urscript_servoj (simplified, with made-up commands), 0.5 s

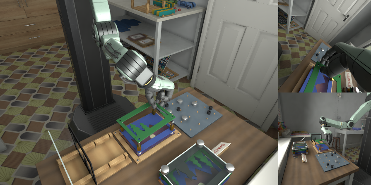R joints 14 34 67 40 -109 -95, 640 -11 819, 0 4 -100, -3 100 4, 6, tips 19 42 148, 31 67 150, 8 68 149, -13 51 68. Torso joints 614. Base. Camera 1057 -388 1304, -65 45 -61, 57 82 1
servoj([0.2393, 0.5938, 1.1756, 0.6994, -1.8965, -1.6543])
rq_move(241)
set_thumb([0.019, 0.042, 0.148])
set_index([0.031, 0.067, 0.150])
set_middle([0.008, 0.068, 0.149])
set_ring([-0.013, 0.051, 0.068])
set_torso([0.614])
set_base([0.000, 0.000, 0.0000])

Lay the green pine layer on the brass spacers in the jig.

servoj([0.2397, 0.5835, 1.1953, 0.7043, -1.8623, -1.5952])
rq_move(255)
set_thumb([0.022, 0.064, 0.140])
set_index([0.029, 0.056, 0.146])
set_middle([0.007, 0.059, 0.145])
set_ring([-0.013, 0.050, 0.068])
set_base([0.000, 0.000, 0.0001])
